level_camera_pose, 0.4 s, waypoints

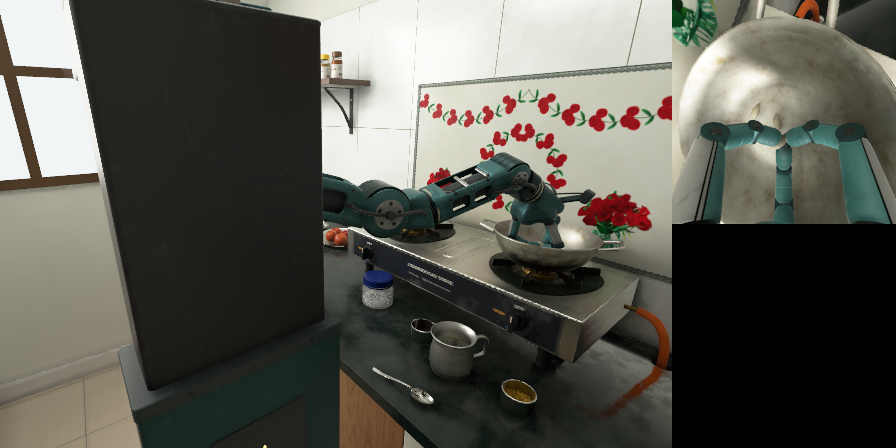R 469 292 734, 38 91 13, -76 39 -52, 8, tips 0 -12 135, 10 6 135, -11 6 135. Base. Camera 503, 0 30 95, 100 0 0
R617573434538591513424539448008t500500500i500500500m500500500 B500500500

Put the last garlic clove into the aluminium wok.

R619579434539591513424539448000t500504498i500495499m505494495
